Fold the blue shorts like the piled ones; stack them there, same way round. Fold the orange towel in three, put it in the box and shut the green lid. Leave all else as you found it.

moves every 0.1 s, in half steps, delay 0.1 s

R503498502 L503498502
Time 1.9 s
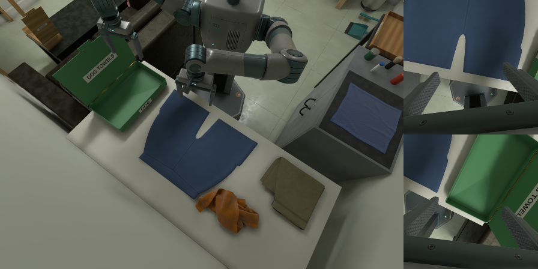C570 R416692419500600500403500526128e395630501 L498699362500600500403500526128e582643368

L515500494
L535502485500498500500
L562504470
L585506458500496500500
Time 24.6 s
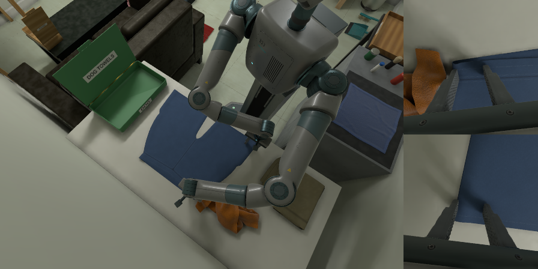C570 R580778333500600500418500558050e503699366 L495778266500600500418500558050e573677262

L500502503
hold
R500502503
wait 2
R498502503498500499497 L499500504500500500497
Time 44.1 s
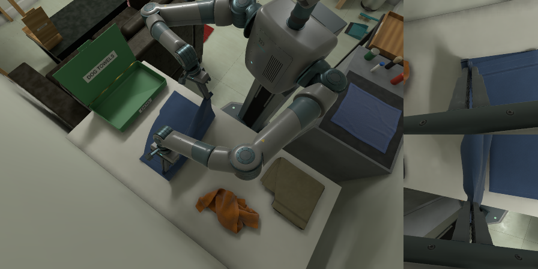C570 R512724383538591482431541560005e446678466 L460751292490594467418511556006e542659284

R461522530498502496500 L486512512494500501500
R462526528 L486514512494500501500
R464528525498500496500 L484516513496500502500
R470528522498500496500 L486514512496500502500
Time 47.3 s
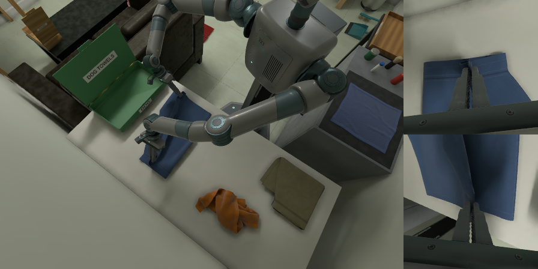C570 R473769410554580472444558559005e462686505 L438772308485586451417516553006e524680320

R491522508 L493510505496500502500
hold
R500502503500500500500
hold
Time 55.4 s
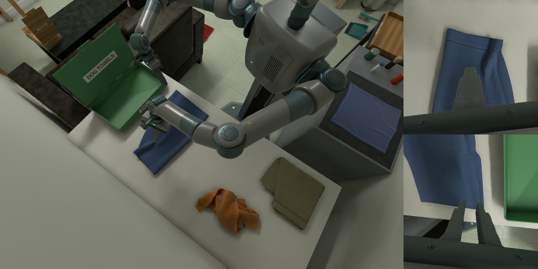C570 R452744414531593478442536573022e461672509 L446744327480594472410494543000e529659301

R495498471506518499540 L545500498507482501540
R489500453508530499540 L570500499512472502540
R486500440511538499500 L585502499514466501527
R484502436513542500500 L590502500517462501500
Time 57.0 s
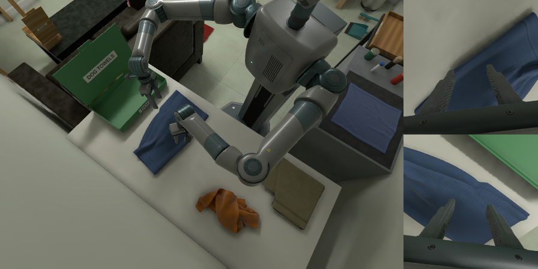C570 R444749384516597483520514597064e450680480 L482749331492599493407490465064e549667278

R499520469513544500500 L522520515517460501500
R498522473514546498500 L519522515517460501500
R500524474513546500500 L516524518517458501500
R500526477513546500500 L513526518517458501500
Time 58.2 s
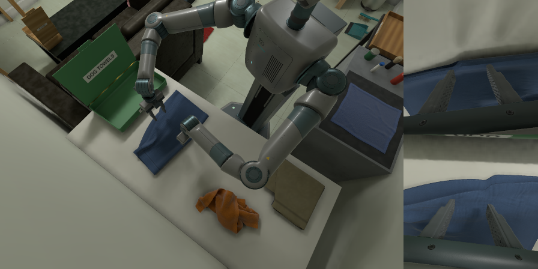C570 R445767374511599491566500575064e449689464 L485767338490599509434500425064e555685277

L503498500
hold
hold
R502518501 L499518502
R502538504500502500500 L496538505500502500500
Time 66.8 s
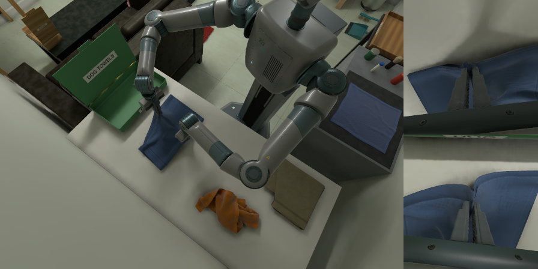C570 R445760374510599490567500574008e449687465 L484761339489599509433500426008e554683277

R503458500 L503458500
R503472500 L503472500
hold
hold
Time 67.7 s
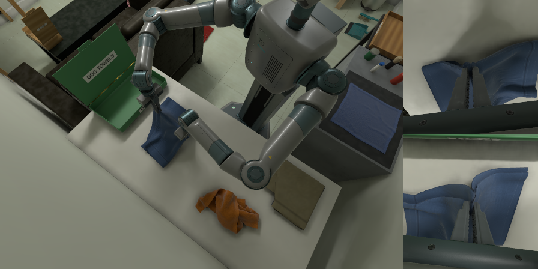C570 R445752374510599490567500574008e448684466 L484752339490599509433500426008e554677276

R504408501 L504408501
R502400501 L504400501
R503398500 L504398501
R503400500 L503400500
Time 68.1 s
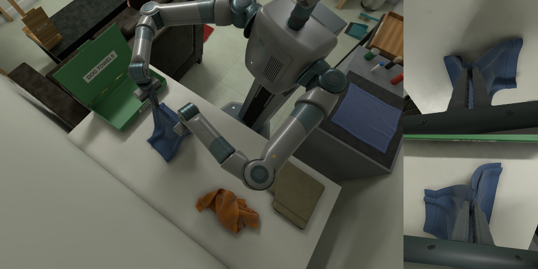C570 R445738374510599490567500574008e446677466 L484738339489599509433500426008e553669274

R503402500 L503404500
R504406501500502500500 L504408498500502500500
R507410501500506500500 L505410497500506500500
R517414495500512500500 L510414487500514500500
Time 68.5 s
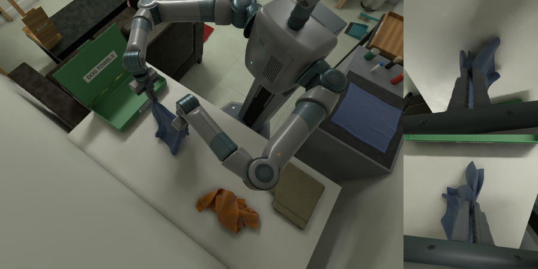C570 R445722374510599490568500574008e445670465 L484723339489599509433500426008e553660274

R529416490500518500500 L516416477500520500500
R545420482502522501500 L521420461500524500500
R560422476502524501500 L527422450500524500500
R570430474502524501500 L529430441500524500500
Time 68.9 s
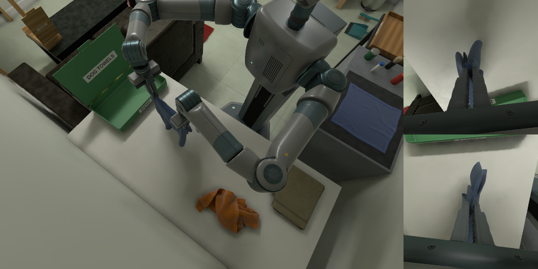C570 R449709373509599489575501566008e444664463 L486709335490599510425500434008e555652272

R570438474501522498500 L530438440500522500500
R560450479501518498500 L527450447500518500500
R549462483500514497500 L521462458498514499500
R530476491500510500500 L514476476
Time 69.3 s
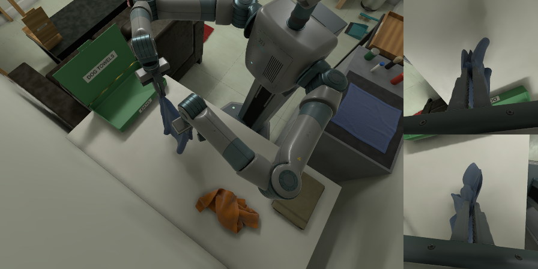C570 R460700368508599489582500557008e443658457 L490699325491599512418500443008e562647267

L509488489
R507494501
hold
hold
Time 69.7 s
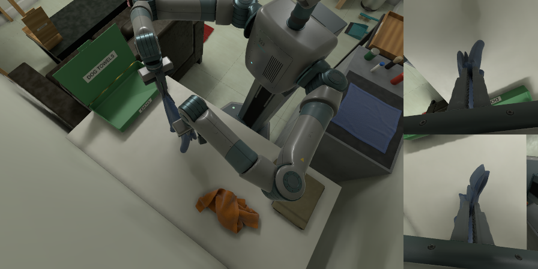C570 R463698367507599488584500554008e443657455 L491698323492599511416500445008e564646266

hold
hold
hold
hold
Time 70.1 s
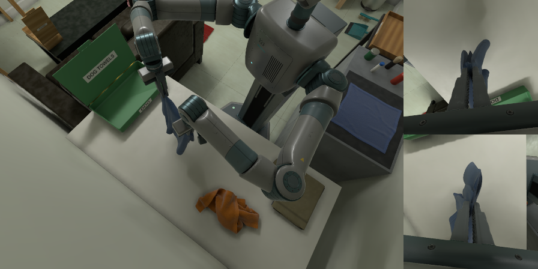C570 R463698367507599488584500554008e443657455 L491698323492599511416500445008e564646266

hold
hold
hold
hold
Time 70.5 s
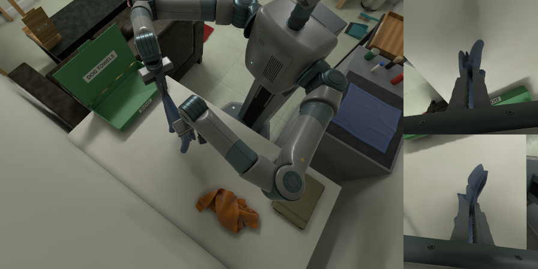C570 R463698367507599488584500554008e443657455 L491698323492599511416500445008e564646266

hold
hold
hold
hold
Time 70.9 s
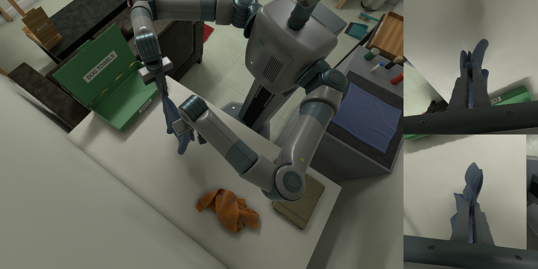C570 R463698367507599488584500554008e443657455 L491698323492599511416500445008e564646266

hold
hold
hold
hold
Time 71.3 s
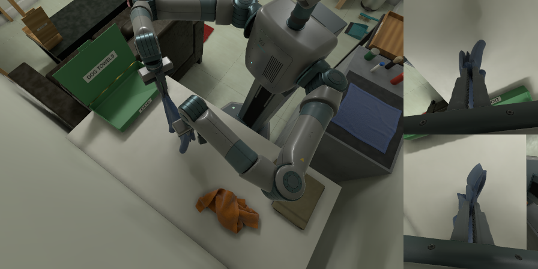C570 R463698367507599488584500554008e443657455 L491698323492599511416500445008e564646266

hold
hold
hold
hold
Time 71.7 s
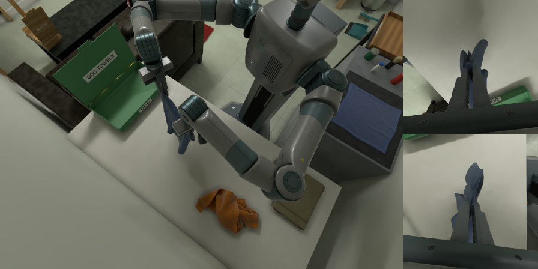C570 R463698367507599488584500554008e443657455 L491698323492599511416500445008e564646266

hold
hold
hold
hold
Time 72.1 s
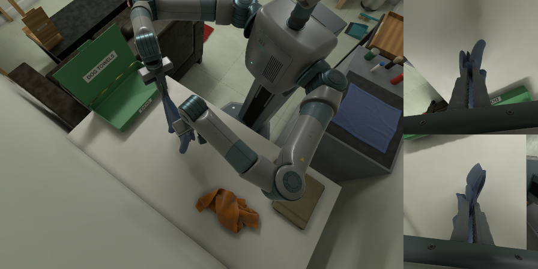C570 R463698367507599488584500554008e443657455 L491698323492599511416500445008e564646266

hold
hold
hold
hold
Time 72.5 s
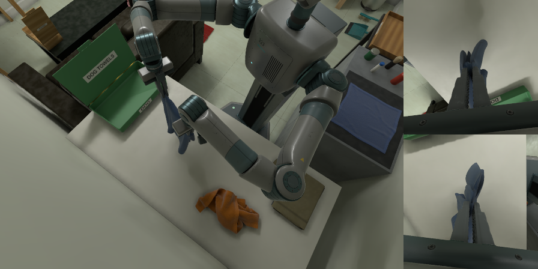C570 R463698367507599488584500554008e443657455 L491698323492599511416500445008e564646266

hold
hold
hold
hold
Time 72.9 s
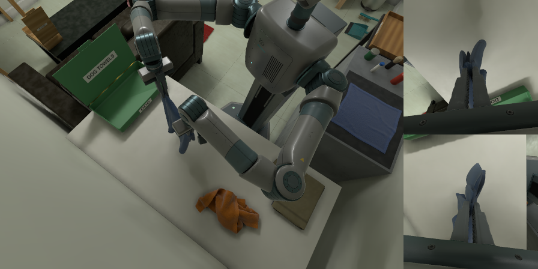C570 R463698367507599488584500554008e443657455 L491698323492599511416500445008e564646266

hold
hold
hold
hold
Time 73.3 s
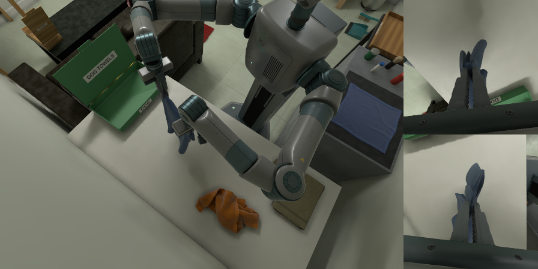C570 R463698367507599488584500554008e443657455 L491698323492599511416500445008e564646266

hold
hold
hold
hold
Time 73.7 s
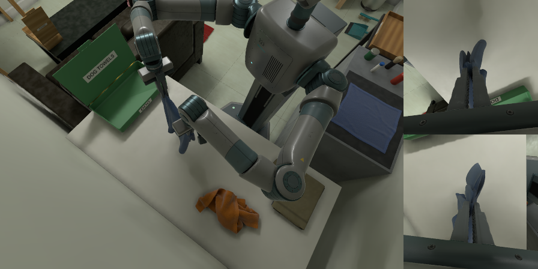C570 R463698367507599488584500554008e443657455 L491698323492599511416500445008e564646266

hold
hold
hold
hold
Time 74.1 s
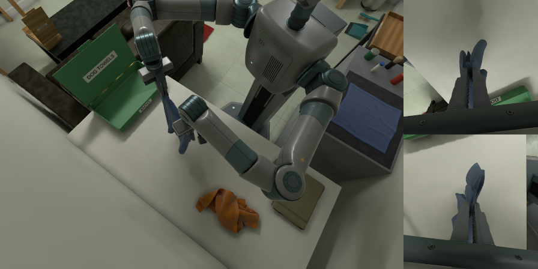C570 R463698367507599488584500554008e443657455 L491698323492599511416500445008e564646266

hold
hold
hold
hold
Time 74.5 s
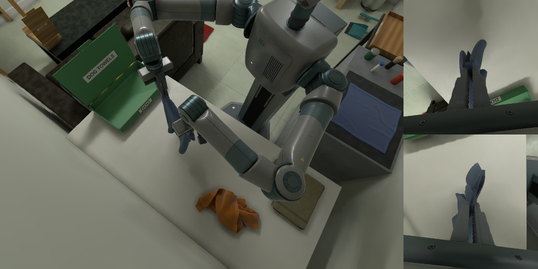C570 R463698367507599488584500554008e443657455 L491698323492599511416500445008e564646266

hold
hold
B500500502
B499500509
B499500520
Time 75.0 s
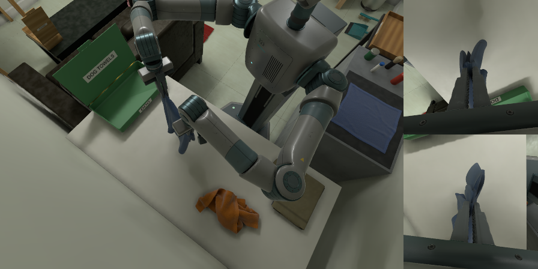C570 R463698367508599488584500554008e443657454 L492698323492599511416500445008e564646266

B498500531
B497500541
B496500550
B496500559
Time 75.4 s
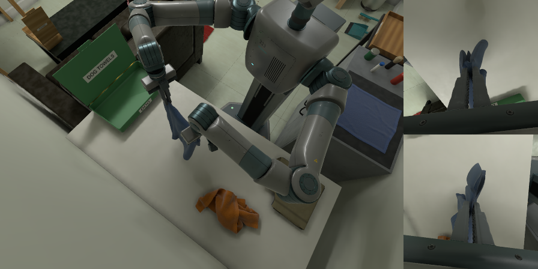C570 R468698356509599489579500561008e441657441 L500698314492599510421500438008e578646264

B495500566
B495500571
B495500575
B494500578
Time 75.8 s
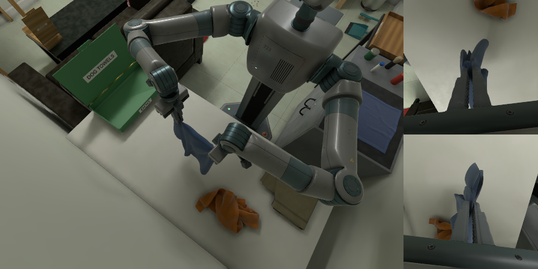C570 R483698333511599491566500576008e440657411 L523698298490599509435500424008e609646263

B494500579
R503496502 L504496501 B494500578
B495500575
B495500571
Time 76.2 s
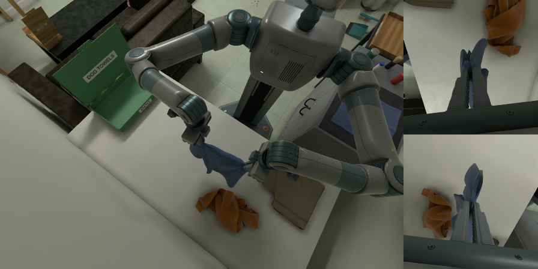C570 R508698309512599494546500589008e447657375 L555698285488599506455500411008e646646271

B495500566
B496500559
B497500550
B497500541
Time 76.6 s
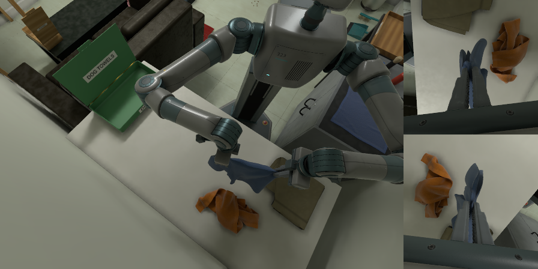C570 R533698294513599496527500596007e460657346 L584698280487599503474500404007e676646285

B497500531
B498500521
B500500510
hold
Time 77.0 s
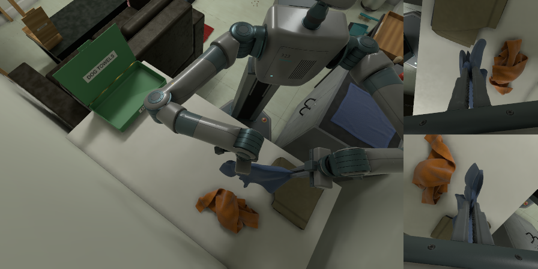C570 R546697288513599498517500598007e468657333 L598698279486599502483500401007e689646294

hold
hold
hold
hold
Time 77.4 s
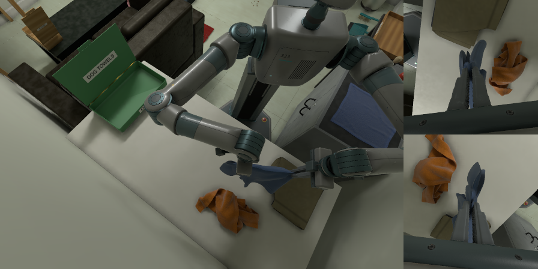C570 R546698288514599498517500599007e468657332 L598698279487599502484500401007e689646294

hold
hold
hold
hold
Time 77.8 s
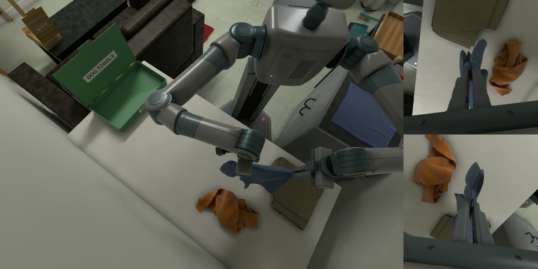C570 R546697288514599498517500599007e468657332 L598698279487599502484500401007e689646294

hold
hold
hold
hold
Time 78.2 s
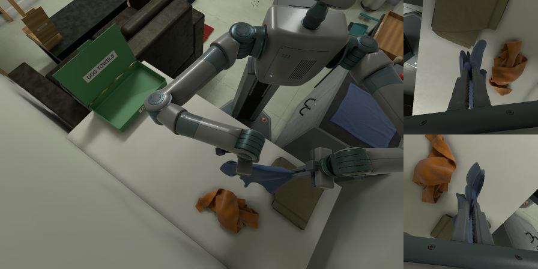C570 R546698288514599498517500599007e468657332 L598698279487599502484500401007e689646294

hold
hold
hold
hold
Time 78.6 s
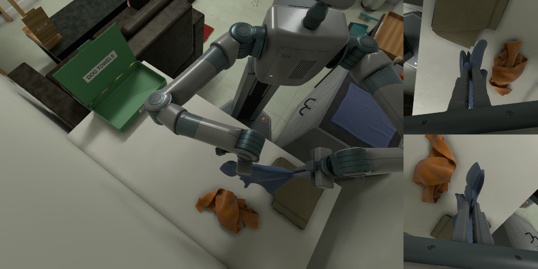C570 R546698288514599498517500599007e468657332 L598698279487599502484500401007e689646294

hold
hold
hold
hold
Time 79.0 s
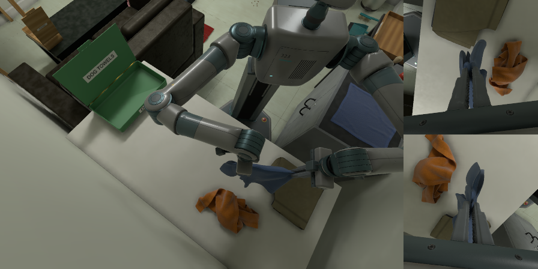C570 R546698288514599498517500599007e468657332 L598698279487599502484500401007e689646294

hold
hold
R509498495500502500500 L509498489500502500500
R520500485500506500500 L517500475500506500500
R534504473500510500500 L526504457500510500500
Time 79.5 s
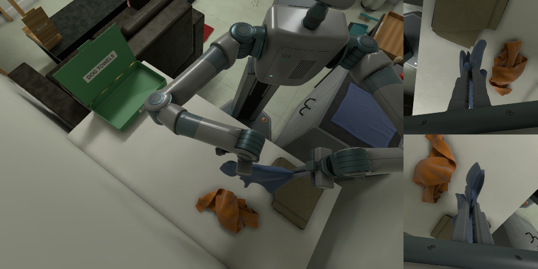C570 R546698288514599498517500599007e469657332 L598698279487599502483500401007e689646294

R543506465500512500500 L535506443500512500500
R548506459499514502500 L538506436500514500500
R548506459499514502500 L540506434500514500500
R548504459499514502500 L537506435497516500500
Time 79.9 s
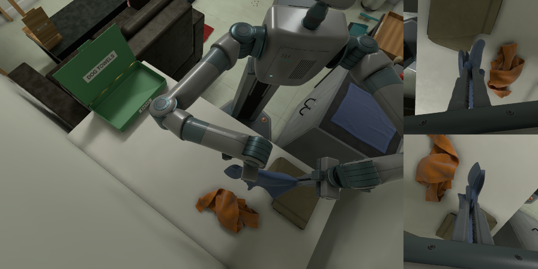C570 R552699282514599497523500597007e474657327 L603699270487599503477500403007e691648294

R548504459498514499500 L537506435497516500500
R548504459498516499500 L537504435497514500500
R548506459498516499500 L538504433500514500500
R548506459500516500500 L538506433500514500500
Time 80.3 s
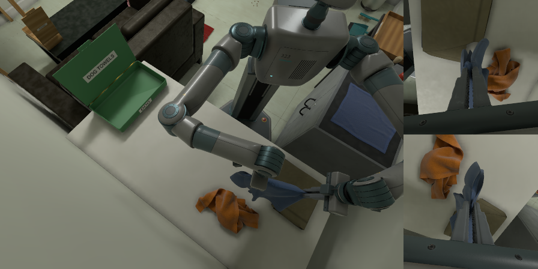C570 R560700275513599496532500595007e482657321 L609700259487599504469500405007e692649294

R548506459499514502500 L538506433498514499500
R548506459499514502500 L538506433498514499500
R547506461497514500500 L537506435497516500500
R547504461498514499500 L537506435497516500500
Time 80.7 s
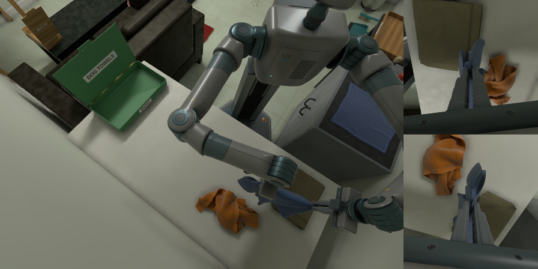C570 R568702267512599495540500592007e491657316 L615702247488599506461500408008e691650294

R545504459498514499500 L537506435497516500500
R546504458498516499500 L537506435500514500500
R546506458498516499500 L537506435500514500500
R548506459498516499500 L537506435498514499500
